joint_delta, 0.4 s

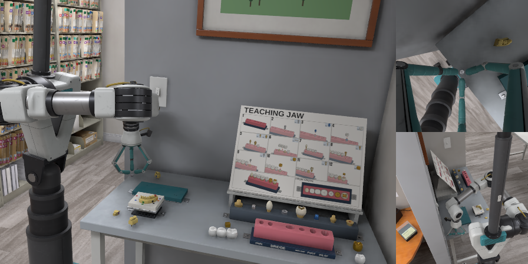R joints 103 -4 -102 110 -90 72 -5, 263 178 -3, -1 7 -100, 49 -87 -6, 19, tips 0 -16 167, 13 8 167, -14 8 168. Torso joints 272. Camera 881 -980 579, -28 92 -28, 95 31 6

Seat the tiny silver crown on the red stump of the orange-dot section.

R486496483496480489524501t500500500i500500500m500500500
